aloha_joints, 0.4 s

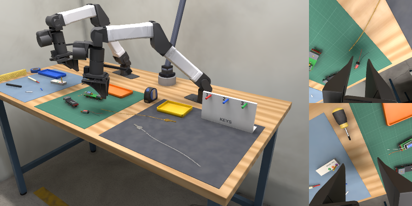R joints -1 29 70 85 87 2, 398 -295 114, -8 5 -100, 6 100 4, 75. L joints 31 48 45 79 90 -14, 455 73 83, 12 -8 -99, 71 71 3, 33. Camera 1024 969 505, -63 -66 -41, -72 69 -1
[0.542, 0.833, 0.783, 1.382, 1.566, -0.246, 0.44, -0.014, 0.511, 1.227, 1.483, 1.527, 0.039, 1.00]

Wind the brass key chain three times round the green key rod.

[0.612, 0.966, 0.648, 1.388, 1.571, -0.419, 0.44, -0.014, 0.511, 1.227, 1.483, 1.527, 0.039, 1.00]
